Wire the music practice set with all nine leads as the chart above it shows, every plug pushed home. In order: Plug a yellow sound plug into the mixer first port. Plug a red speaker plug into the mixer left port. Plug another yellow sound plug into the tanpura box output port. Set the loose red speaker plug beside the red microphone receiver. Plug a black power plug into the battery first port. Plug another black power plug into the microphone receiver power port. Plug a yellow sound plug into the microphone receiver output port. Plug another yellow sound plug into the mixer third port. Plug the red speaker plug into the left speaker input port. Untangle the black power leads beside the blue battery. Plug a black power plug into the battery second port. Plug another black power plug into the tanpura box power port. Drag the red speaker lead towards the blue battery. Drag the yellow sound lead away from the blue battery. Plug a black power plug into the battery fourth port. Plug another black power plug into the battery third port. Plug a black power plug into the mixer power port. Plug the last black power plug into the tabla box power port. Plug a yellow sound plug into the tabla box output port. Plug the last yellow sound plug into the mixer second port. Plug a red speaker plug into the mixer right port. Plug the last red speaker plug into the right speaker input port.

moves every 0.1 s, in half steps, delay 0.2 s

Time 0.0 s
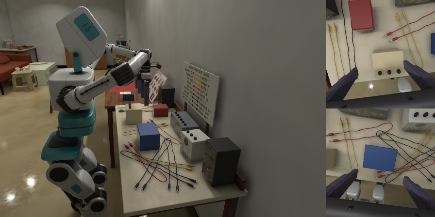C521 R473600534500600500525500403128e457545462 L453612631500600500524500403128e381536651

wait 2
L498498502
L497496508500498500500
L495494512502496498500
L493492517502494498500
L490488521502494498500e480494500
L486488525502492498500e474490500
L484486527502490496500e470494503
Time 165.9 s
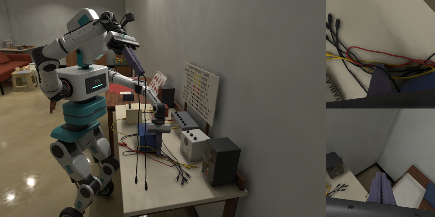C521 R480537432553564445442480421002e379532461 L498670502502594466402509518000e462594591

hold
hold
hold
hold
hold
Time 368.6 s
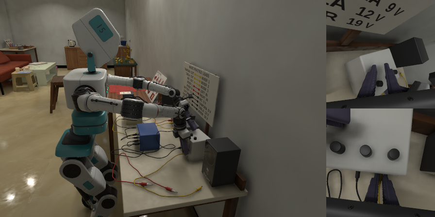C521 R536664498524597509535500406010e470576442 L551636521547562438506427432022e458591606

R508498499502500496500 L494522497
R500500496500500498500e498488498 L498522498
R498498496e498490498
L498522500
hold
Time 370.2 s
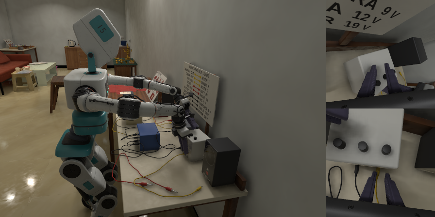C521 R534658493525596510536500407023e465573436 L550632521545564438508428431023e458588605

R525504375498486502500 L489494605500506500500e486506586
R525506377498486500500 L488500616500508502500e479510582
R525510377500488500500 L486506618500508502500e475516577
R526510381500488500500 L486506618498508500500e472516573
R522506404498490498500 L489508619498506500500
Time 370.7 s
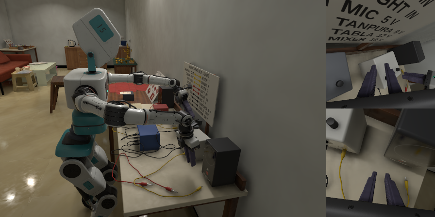C521 R540656460522597513548500412023e456576425 L548626543543564437505428430023e455586624

R514504434498492498500 L488508617500506502500
R509502463 L488506614500506502500
R503502486 L489506607500506500500
L492506589500506500500
L493504561e493494513
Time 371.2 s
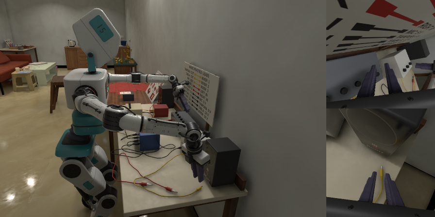C521 R544657438522596515555501416023e456579425 L545628576539564434501428431023e447590641

L497502530
L499500512
hold
hold
hold
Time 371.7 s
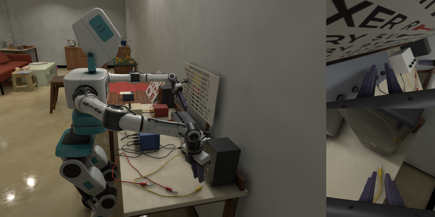C521 R544657437522597514555500416023e456579425 L544628590537564432499428431023e444590645

R504522502500486500500
R508544503500474500500
R508554501500478500500
R504552500500488500500
R502544500
R502534500
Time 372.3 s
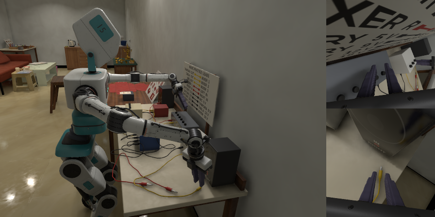C521 R546665438519597517565500424023e459583428 L544629590537564433499428431023e444590645

R500518500
R500506500
hold
hold
R500500500500500500477
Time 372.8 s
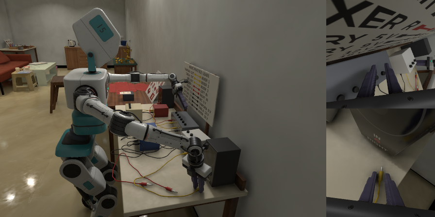C521 R546673438519597518567500425023e461587430 L544628590537564433499428431023e444590645

hold
hold
hold
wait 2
R500496500 L500502502502502502500
R498474500 L496508518510502505500
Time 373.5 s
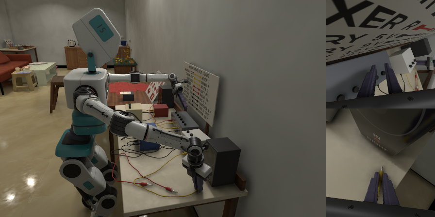C521 R546673438519597518567500425010e461587430 L544629590537564433499428431023e444590645

R494448503500502500500e486470483 L493516535521500510500
R484416505502508498500e469454471 L490534545527498516500
R473394510502514498500 L490554543527500516500
R459388514504518498500 L493554529517500509500
R453388518504522498500 L497540510506500503500
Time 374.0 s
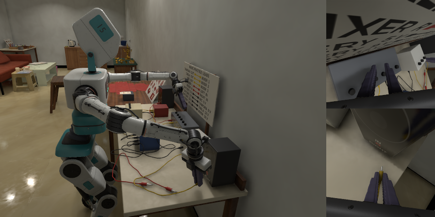C521 R545661438521596517564500424010e457581426 L543633597531575442504438422023e446586642

R452388526506522495500 L498522504
R453390532506520495500
R453392538506518495500
R458392544505516493500
R458394550505514493500e481482494
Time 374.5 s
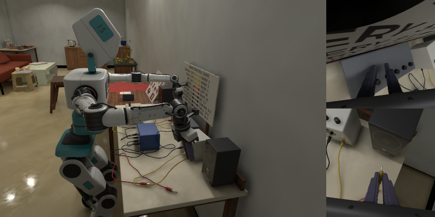C521 R531628445530594515547500412010e439575414 L541642600528581448506444417023e448588640

R459398558505512493500
R462410574503512494500
R466424589503512494500
R469440603502510496500 L502500500
R472458611502508498500e535452531
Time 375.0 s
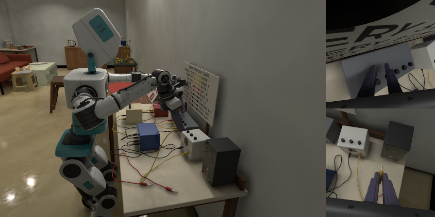C521 R521603459538591515536500407010e436571413 L541642600528581448506444417023e448588640

R478478618502506498500e542448540
R481490622502506500500e547448550
R483504622502506502500e551452560
R487512622e552456568
R487520622502502502500e553462574
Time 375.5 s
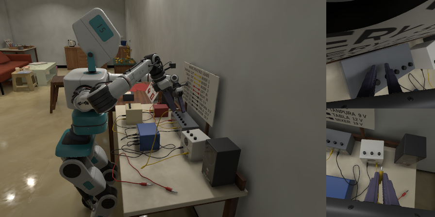C521 R514593490542590511528499404010e447557423 L542642600528581448506444417023e448588640

R487526620e551466582
R490536617500502502500e550472588
R492544615500502502500e547480594
R492550613500500502500
R494554611500500504500
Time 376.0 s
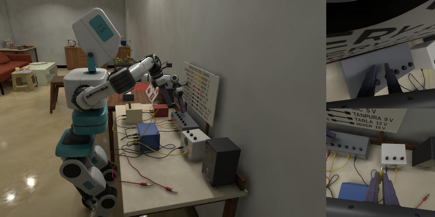C521 R511599523541591510524499403010e462547445 L542642600528581448506445417023e448588640

R494560609502500504500
R495564605500500504500e529516600
R497570601501498506500e523522600
R497576597501500506500
R498584591501500508500
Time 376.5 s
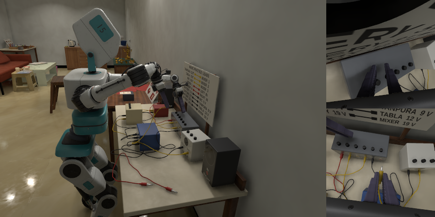C521 R509615554537593508523499403010e473548474 L542642600528581448506445417023e448588640

R501590582499500508500
R504600572499500510500
R507606560499500510500e503570574
R516610543e499568558
R522606526500500502500e498566542
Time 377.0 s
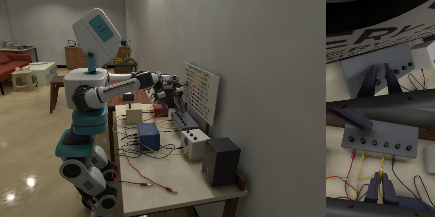C521 R508639578528596506523500403010e477562500 L542642600528581448506445417023e448588640

R529582513
R533552507
R520526502
hold
R504500500
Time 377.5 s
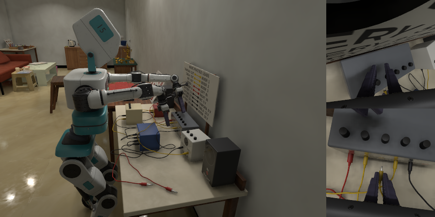C521 R513663585525597506523500403010e476578512 L542642600528581448506445417023e448588640

hold
R502496500
R498478498
R492456497
R485434493500498498500
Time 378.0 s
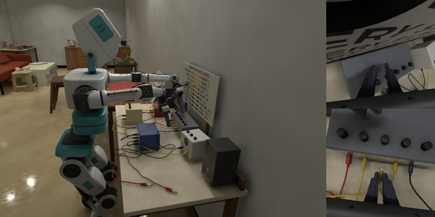C521 R514662585525597506523500403010e476578511 L542642600528581448506444417023e448588640

R481420488e500442476
R478414478500498498500
R479412468502498496500
R482414453501498494500
R483414441501498494500
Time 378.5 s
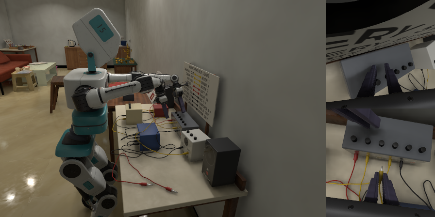C521 R509643581528596507525500403010e476566506 L542642600528581448506444417023e448588640

R482414435501498492500e489440425
R482414433501496492500e483442425
R482416433501496492500e481452423
R486418431501498492500e477460422
R489422427501496492500e473466418
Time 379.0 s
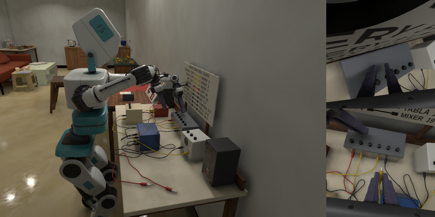C521 R504619565536593511528501404010e474550486 L542642600528581448506444417023e448588640

R491424422501496490500
R497430416503496490500
R500436412503494490500
R504440409503492488500
R504442407503494488500e453510404
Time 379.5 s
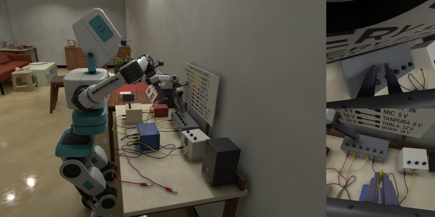C521 R502599544544588516532501405010e467542462 L542642600528581448506444417023e448588640

R506442407503494488500e450516408
R508442411503492488500e450526414
R518438426505488488500e456530432
R529432445505486488500e468524453
R542432472505484490500e486512479
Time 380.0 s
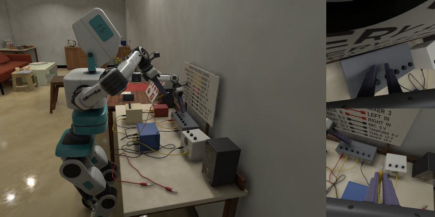C521 R503582520554581523539500408010e454547435 L542642600528581448506444417023e448588640

R550434498505480490500
R552442515503480492500
R550448526503480492500
R551450528505482492500
R549450528505482493500
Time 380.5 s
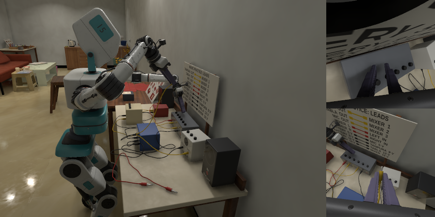C521 R515565516555575536555500417010e451550430 L542642600528581448506444417023e448588640

R538460523505484493500
R530470517503488494500
R517484509
hold
hold
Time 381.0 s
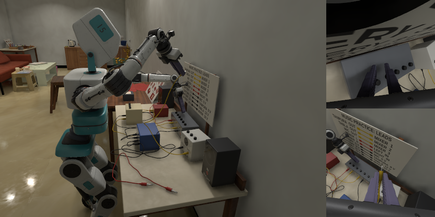C521 R526554523552571547567500426010e457547438 L542642600528581448506444417023e448588640

hold
hold
hold
hold
hold
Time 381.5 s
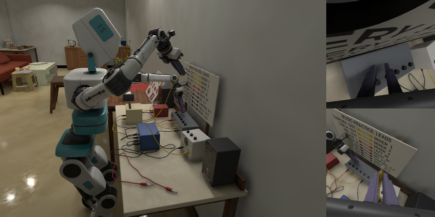C521 R526554523553571547567500426010e457547438 L542642600528581448506444417023e448588640

hold
hold
R494522499498496504500e495504492
R490548497495492507500
R485578493491488509500
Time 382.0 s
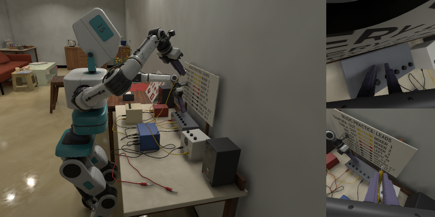C521 R526554523552571547567500426010e457547438 L542642600528581448506444417023e448588640

R479600492489484513500 L500500500
R477608492487482513500e502534482
R477610492485482513500e503528488
R480608498485484511500e507528493
R484604501485486511500e512526499
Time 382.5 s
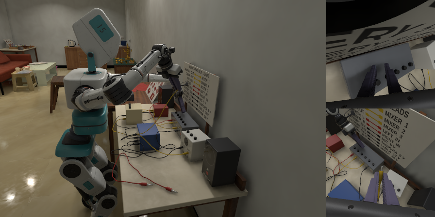C521 R521579521539580546576500436010e457555433 L542642600528581448506444417023e448588640

R489600507487488511500e517522507
R491596513487490509500
R496592518487494507500
R498588524489496507500
R500584526491496507500
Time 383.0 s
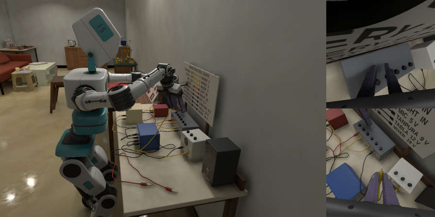C521 R517607522525589538583500445010e461562434 L542642600528581448506444417023e448588640

R500582526491496507500e525510532
R500582526490498505500
R502578526490498505500
R502562520492498505500
R501542514494498503500
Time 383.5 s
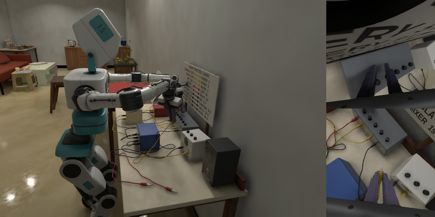C521 R517630530518594530585500448010e468566443 L542642600528581448506444417023e448588640

R499520508
R498506502
hold
hold
R498504524500510500500
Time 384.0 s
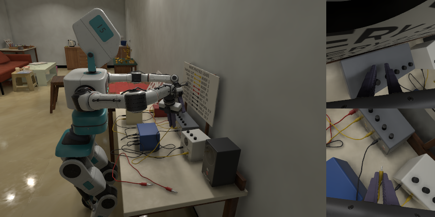C521 R517638532516595527586500448010e472569448 L542642600528581448506444417023e448588640

R495510555498522502500
R490516589496536502500e532484592
R488520612496548502500e533482622
R483522622498552500500e524486636
R477524625500554502500e513496643
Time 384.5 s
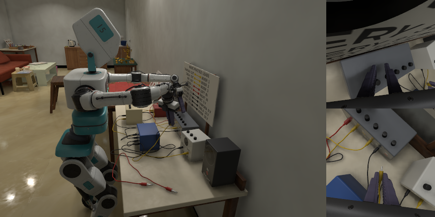C521 R516641550520596519570500428010e478566466 L542642600528581448506444417023e448588640

R473524623500556502500e499506647
R472534617500554500500e487520642
R486560590500540500500e482536614
R503582556502526500500
R521576528
